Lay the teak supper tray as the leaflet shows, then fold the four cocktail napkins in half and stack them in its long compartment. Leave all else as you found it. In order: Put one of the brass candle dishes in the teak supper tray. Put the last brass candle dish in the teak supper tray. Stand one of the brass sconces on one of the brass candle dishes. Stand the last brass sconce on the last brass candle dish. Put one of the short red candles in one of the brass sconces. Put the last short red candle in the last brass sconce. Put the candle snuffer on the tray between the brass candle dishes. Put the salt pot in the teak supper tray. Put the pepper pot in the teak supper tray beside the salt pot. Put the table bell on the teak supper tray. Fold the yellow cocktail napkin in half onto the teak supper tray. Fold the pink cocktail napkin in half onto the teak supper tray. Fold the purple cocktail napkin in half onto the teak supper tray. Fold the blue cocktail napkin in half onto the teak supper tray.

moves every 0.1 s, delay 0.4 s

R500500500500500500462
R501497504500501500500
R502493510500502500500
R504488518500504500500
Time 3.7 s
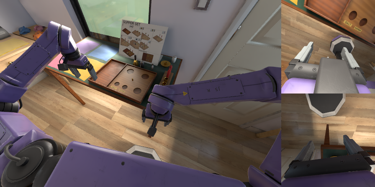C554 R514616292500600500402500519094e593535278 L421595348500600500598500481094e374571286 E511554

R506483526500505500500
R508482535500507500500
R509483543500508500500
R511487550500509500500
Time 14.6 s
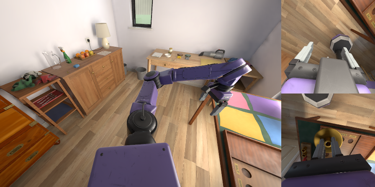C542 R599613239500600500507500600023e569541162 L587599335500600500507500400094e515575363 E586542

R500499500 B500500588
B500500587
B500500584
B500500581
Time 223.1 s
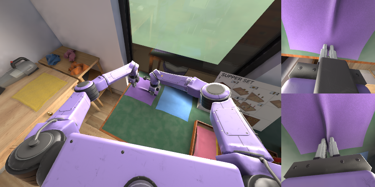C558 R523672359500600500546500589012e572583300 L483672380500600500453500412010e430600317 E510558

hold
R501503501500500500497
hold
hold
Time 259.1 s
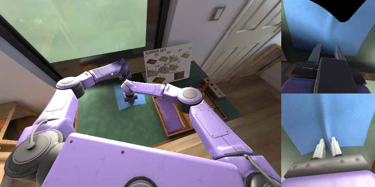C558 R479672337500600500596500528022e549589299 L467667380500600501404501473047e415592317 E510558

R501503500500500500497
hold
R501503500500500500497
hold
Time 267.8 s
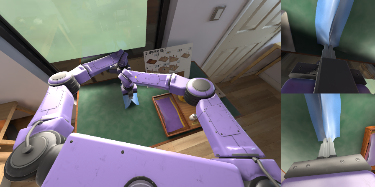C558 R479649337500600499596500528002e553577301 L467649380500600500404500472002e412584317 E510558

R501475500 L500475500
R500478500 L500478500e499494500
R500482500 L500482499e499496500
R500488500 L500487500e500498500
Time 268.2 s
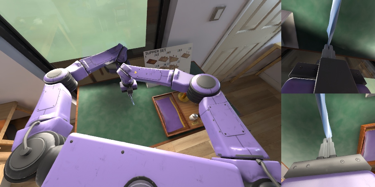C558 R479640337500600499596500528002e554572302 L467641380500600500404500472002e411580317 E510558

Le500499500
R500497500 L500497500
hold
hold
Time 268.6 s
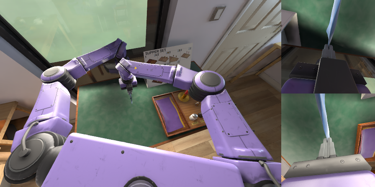C558 R479634337500600499596500528002e554568302 L467634380500600500404500472002e411577318 E510558

hold
hold
hold
hold
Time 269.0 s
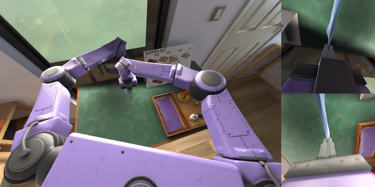C558 R479633337500600499596500528002e554567301 L467633380500600500404500472002e411577318 E510558

hold
hold
L500500500501500500500
hold
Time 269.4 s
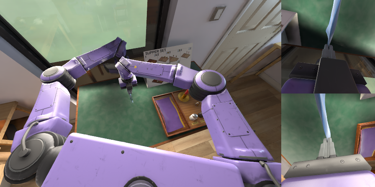C558 R479633337500600499596500528002e554567301 L467633380500600500404500472002e411577318 E510558

R501500499 L501500500
R503500498 L504499498
R507500496 L507499496
R511499493 L512499493500500499500
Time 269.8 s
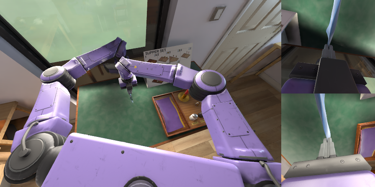C558 R479633337500600499596500528002e554567301 L467633380500600500404500472002e411577318 E510558

R515499491 L515499491
R519499489500500499500 L519500489
R522500487500500498500e524500499 L522500487500500498500
R525500485 L525500485
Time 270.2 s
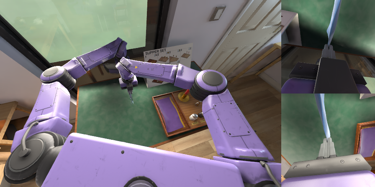C558 R480633336500600499596500528002e555567301 L468633379500600501404500472002e411577317 E510558

R528499483500500498500 L528499483501501498500
R531499482501500498500 L532499481501501498500
R534499480501500497500 L535499480501501498500
R537499478 L537499479500500497500
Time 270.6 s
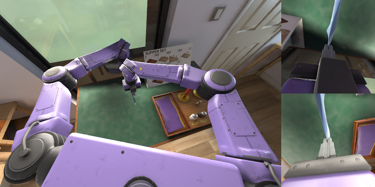C558 R486633333501600500596499528002e561566301 L474633376501600501404502472002e412578318 E510558

R539499477500501497500 L539499477500500497500
R540500476500501497500 L540499477500500497500
R540500476500501497500 L541500476501500497500
R540500476500500497500 L540500476501500497500
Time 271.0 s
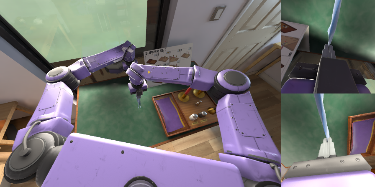C558 R495632327503600501596497528002e571566300 L483632371503600502404504473002e414579319 E510558

R540500476500500497500 L541500476
R541500476500500497500 L540500476501501497500
R541500476500501497500 L541500476
R541500476500501497500 L541500476501501497500
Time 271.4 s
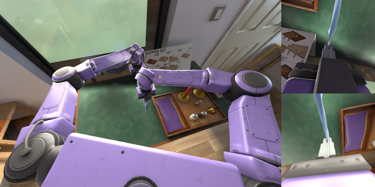C558 R507632320505600501596494527002e582564297 L495632364506600502404507473002e419580320 E510558

R540500475500500497500 L541499476501500497500
R540500476500500496500 L540499476500500497500
R540500476 L540499476500500497500
R540500476500501496500 L540500476500500497500
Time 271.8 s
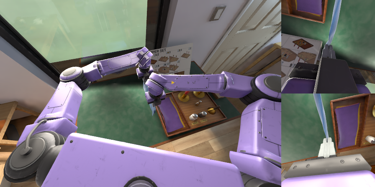C558 R520632313508600502596492527002e594562292 L508632356509600503404509474002e425581321 E510558

R540500476 L541500476501501497500
R541500477501500497500 L542500477501501497500
R542500480501500497500 L543500480501501497500
R543499484501500496500 L544500484501500496500
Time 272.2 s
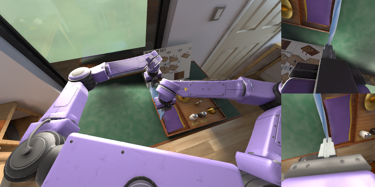C558 R532632306511599503596489527002e604560285 L520632349512599503404512474002e433582322 E510558

R544500488 L544500488501500496500
R543500492500500496500 L543500492501500496500
R541500495500500496500 L541500495501500496500
R538501497501500496500 L539500497501500496500e534506491
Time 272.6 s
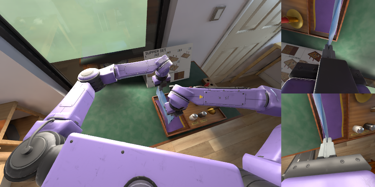C558 R544632299514599503595486526002e614559275 L533632343514599504404515475002e442583322 E510558

R535501499501500496500 L536501499501500496500e531504491
R531502501501500496500 L532502501502500496500e527505491
R527503501501500496500 L528503502502500496500
R523504502501500496500 L523504503
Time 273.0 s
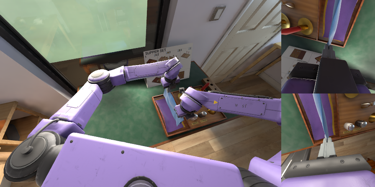C558 R558632297517598504595482526002e622559262 L546632340518598505405519475002e453584320 E510558

R519506503501500496500 L519506503501500496500
R513507503 L513507502
R509508503501500497500 L508508502501500497500
hold
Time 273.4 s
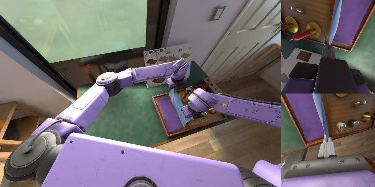C558 R567633297521598505594479526002e626560254 L556633340522597506406522475002e462585317 E510558

hold
R500501500
hold
L500500500
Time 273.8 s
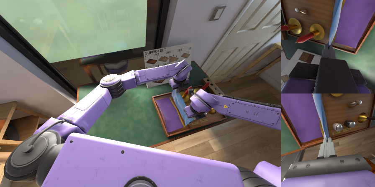C558 R571635297524597506593475526002e627561251 L560635341524597507407525475002e465586316 E510558

hold
hold
R499502500 L500503500
R499505500 L499505500
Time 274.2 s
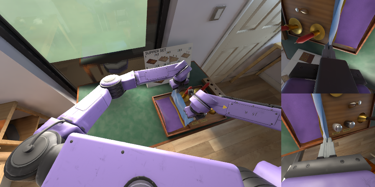C558 R572636298525597506593475526002e627561251 L560635341525597507407526475002e466587315 E510558

R498508499 L498509499500500499500
R498510499500500499500 L497511499
R496512498 L496512499500500498500
R494513498501500498500 L494513498501500498500
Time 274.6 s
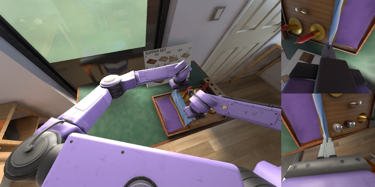C558 R572636298525597506593475526002e627561251 L560636341525597507407526475002e466587315 E510558

R491514497501500498500 L491513498501500498500
R489513497501500498500 L489513497501500498500
R487512497501500498500e492504520 L487512497
R486511496501500498500e490505521 L486511496500500498500
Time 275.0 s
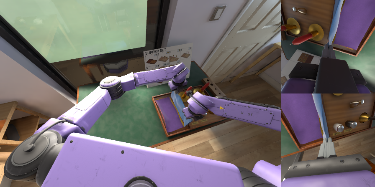C558 R571639297525597506593474526002e627562253 L560639341526596507407527475002e464589315 E510558

R485510496501500497500e491505522 L486511496500500498500
R485510496e489504522 L486510496500500497500
R485510496501500498500 L486510496501500497500
R486510496500500498500 L485510496
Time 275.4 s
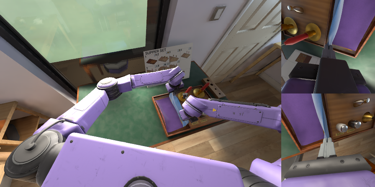C558 R568643296528596507592471525002e625562258 L556643340528596508408529476002e460593316 E510558

R486511496501500497500 L486511496501500497500
R486511496501500497500 L486511496
R486511496501500497500 L487512496500500497500
R486511496501500497500 L486511496500500497500
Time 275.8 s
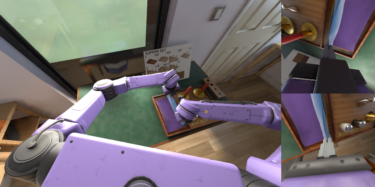C558 R563646295530595508592469525002e621564265 L552646339531595509408532476002e454596317 E510558

R487511496501500497500 L486512497501500497500
R487511496501500497500 L487511496501500497500
R487511496501500497500 L487512497501500497500
R487512497501500497500 L487512496501500496500
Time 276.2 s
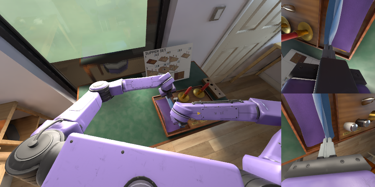C558 R559650294533594509591466525002e617565272 L548650338533594509409535476002e448599317 E510558

R487512497501500496500 L488512497501500495500
R488512497501500495500 L488513497501500495500
R488512496501500495500 L489513497501500495500
R488512497502500495500 L488513497501500495500
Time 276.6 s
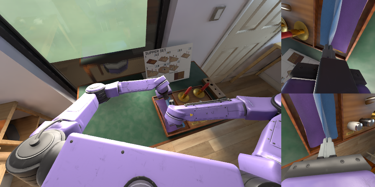C558 R555653293536593509589462524002e612567278 L544653337536593510411538476002e442603316 E510558

R489513497501500494500 L489512497502500494500
R489512497502500494500 L489512497502500494500
R490511497502500494500 L489511497502500494500
R490509497502500494500 L490510497502500494500
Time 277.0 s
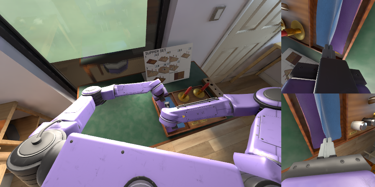C558 R551657292541591510588458524002e605570285 L540657336541590511413543477002e436606314 E510558

R491508497501500495500 L491508497501500494500
R493506498501500495500 L493506498501500495500
R494505498501500496500 L494505498501500496500
R496503499501500497500 L495504499501500497500
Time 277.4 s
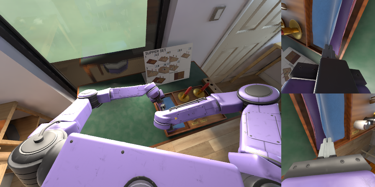C558 R548661291546588512585452523002e597573291 L537661335547587513415549478002e430610311 E510558

R497502499
hold
R499501500500500499500
hold
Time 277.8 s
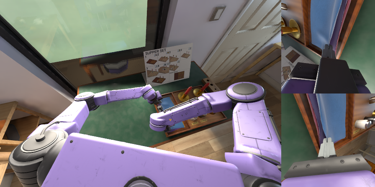C558 R546663290551585513582447522002e591575294 L535663334551585514418553478002e425613309 E510558

hold
hold
hold
hold
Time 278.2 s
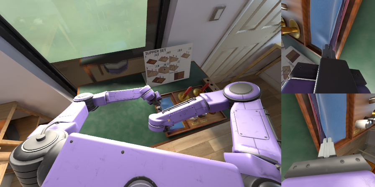C558 R545663290552584513581446522002e589575295 L534664334552584514419554478002e423613308 E510558

R500500499500500500513 L500500500500500499513
hold
hold
hold
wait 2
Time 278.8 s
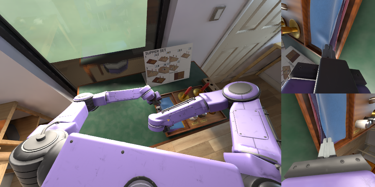C558 R545663290552584513581446522013e588575295 L534664334552584514419554478011e423613308 E510558

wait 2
R500499500500500501500 L500500500500500502500
R499499500499500503500 L499500500500500503500
R499499500499500504500 L499499500499500505500
R499500500499500506500 L498499500499500505500
R498500500499500507500 L498499499498500507500
R498499499498500508500 L497499499498500507500
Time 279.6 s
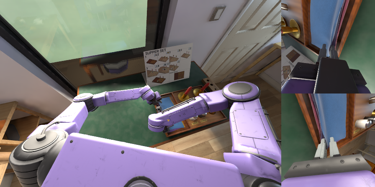C558 R545663290552584513581446522015e588575295 L534664334553584514419555478015e423614308 E510558

R497499499498500508500 L498499499497500509500e512494507
R497499499497500509500 L497499499497500509500
R497499499497500510500 L497499499497500510500
R496499499497500510500 L496499499497500511500
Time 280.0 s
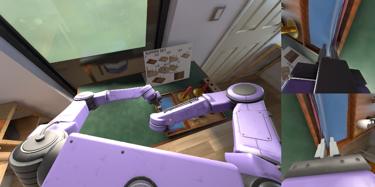C558 R545663290548587512584451523015e592575294 L533663334548587513416550478015e425612309 E510558

R496499499497500511500 L497499498497500511500
R496499499498500511500 L496499499497500511500
R496499499498500511500 L496499498497500511500
R496500498497500511500 L495500499497500511500
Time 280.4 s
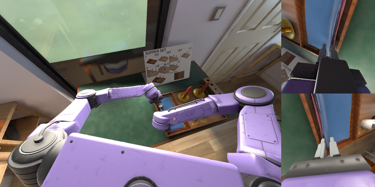C558 R544663290540591510588459524015e598576290 L533663334540591511412542477015e428609312 E510558

R496500499497500510500 L496500498497500511500
R495500499497500511500 L495500499497500511500
R494500499497500511500 L494500499498500510500
R493500498497500511500 L492500498498500511500
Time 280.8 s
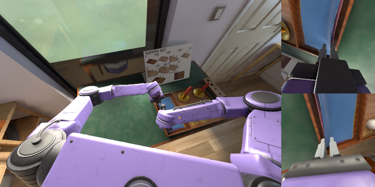C558 R543662290529595507592470525015e604577286 L532663333529595508408531475015e433606314 E510558

R490500497497500511500 L490499497497500510500
R488498496497500510500 L488497496497500510500
R483494495498500509500 L483493496497500509500
R478489495498500507500 L479489495498500508500
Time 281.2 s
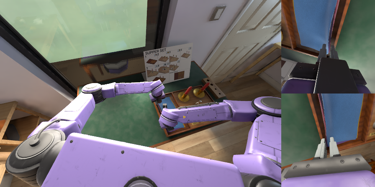C558 R541662289518598504595482526015e610578280 L530663333518598505405519475015e437602316 E510558

R476484496499500505500 L476484496
R475481498499500504500 L475481497499500504500
R476479500 L476479499
R477478501 L477478501499500502500
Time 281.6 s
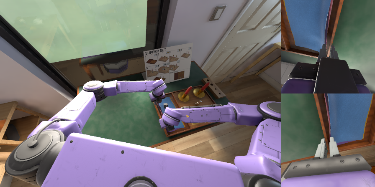C558 R538662288507600501596493526015e613580277 L527662332508600502404508474015e440599318 E510558

R478478501499500502500 L478479501499500502500
R479479501 L479479502
R481481501 L481481501499500502500
R483483501500500501500 L483482501
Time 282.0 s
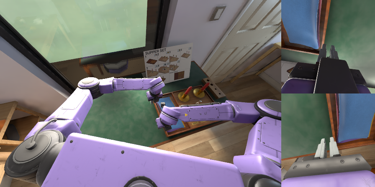C558 R531657287502600500597498526015e610580280 L520657331503600501403503474015e435595319 E510558

R485485501 L485485501
R488487501500500501500 L487488501500500501500
R492491500 L492491500500500501500
L495495500
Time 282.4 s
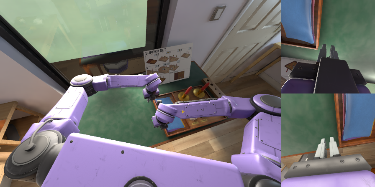C558 R524650288501600499597499526015e606578284 L513650331502600501403502474015e429591320 E510558

hold
hold
hold
L493498497500500500540
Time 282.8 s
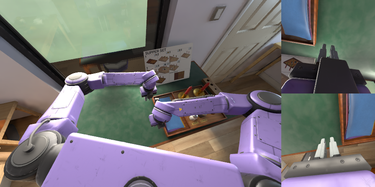C558 R520646288500600499597500526015e603577287 L509646332501600500403501474015e425588320 E510558

L486495494500500500540
L476492490500500500540
L469490487500500500540
L461487483500500500538
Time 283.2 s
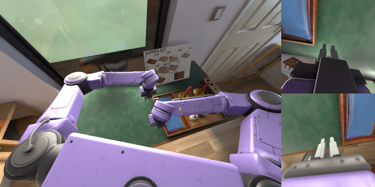C558 R520645288500600499597500526015e603577287 L508646332500600500403500474015e425588320 E510558

L456486481
L451484479
L449483478
L448483477
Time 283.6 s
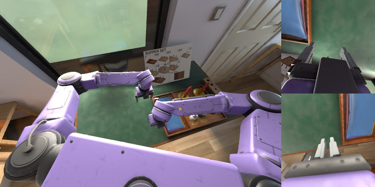C558 R520645288500600499597500526015e603577287 L501644329500600501403500474094e419587319 E510558

L448483477e449491469
Re501504499 L448484478
L449484478
L453485480
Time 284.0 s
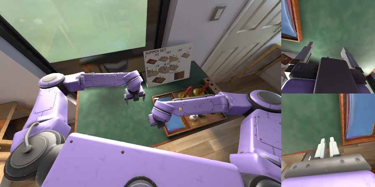C558 R520645288500600499597501526015e603577287 L487639323501600501403501474094e405584314 E510558

L458486481
L464489484
L471491487
L481494492
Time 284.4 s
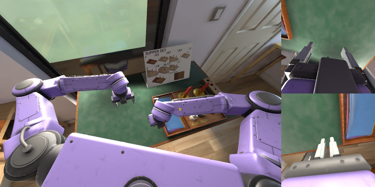C558 R520646288500600499597501526015e603578287 L471634316501600501403501474094e389581304 E510558

hold
hold
hold
hold
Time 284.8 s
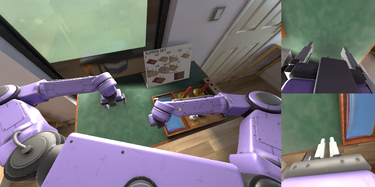C558 R520646288500600499597500526015e603578287 L460631311501600501403501474094e379577293 E510558

hold
R501500502500498500540
R502501504500495500540
R504501506500491500521
R505501507500488500500 L500500500
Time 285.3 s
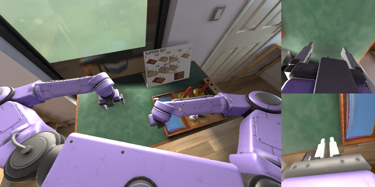C558 R520646288500600499597500526015e603578286 L458630311500600500403500474094e377576290 E510558

R506501509500486500500
R506502509500485500500
R506502510500484500500
R506502510500484500500
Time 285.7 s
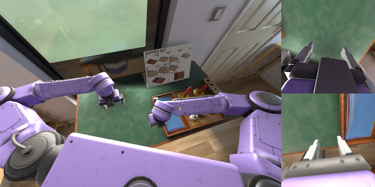C558 R520646289500600499595500530057e603578286 L458630311500600500403500474094e377576290 E510558

R506501511500484501500
R507502510500484501500
R507501510500484500500
R507502510500484500500
